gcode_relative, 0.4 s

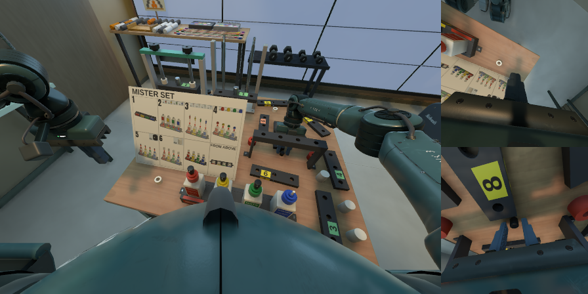R 523 -275 21, -39 10 -91, -23 -97 -1, 30. L 334 303 232, 1 0 -100, -1 100 0, 0. Base. Head 0 50. Camera 106 0 547, 64 0 -77, 0 -100 0

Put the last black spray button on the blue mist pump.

T1 G91 G1 X-1.9 Y0.2 Z-9.0 A0.2 B0.1 C0.0 S30.0
T2 G91 G1 X0.0 Y0.0 Z0.0 A0.0 B0.0 C0.0 S0.2
